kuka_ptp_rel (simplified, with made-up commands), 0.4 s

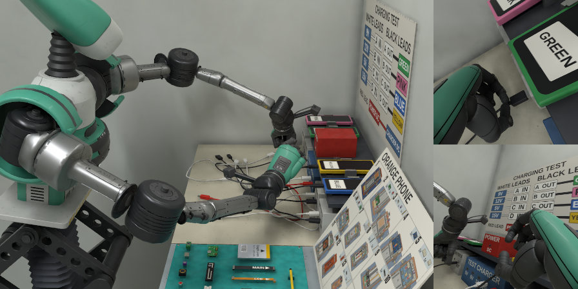R joints 74 20 -91 73 -123 -29 -148, 584 160 151, 24 89 -38, 43 26 87, 6, tips 17 31 106, 18 62 108, 6 43 74, -10 40 66, -21 39 60. L joints 99 48 -113 68 -117 78 -55, 613 449 32, 17 -3 -98, 4 -100 4, 0, tips 15 -38 107, 19 -52 109, 7 -45 63, -10 -43 56, -22 -42 50. Torso joints 229. Base. Camera 503 -1185 714, -8 93 -36, 100 8 -2

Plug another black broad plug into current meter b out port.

R: GRIP(6.6)
L: PTP_REL {A1 0.21, A2 0.27, A3 0.21, A4 -0.06, A5 0.12, A6 -0.42, A7 -0.81}
L: SET_thumb({thumb_x 0.0, thumb_y -1.5, thumb_z -1.5})
L: SET_index({index_x 0.4, index_y 1.0, index_z -1.5})
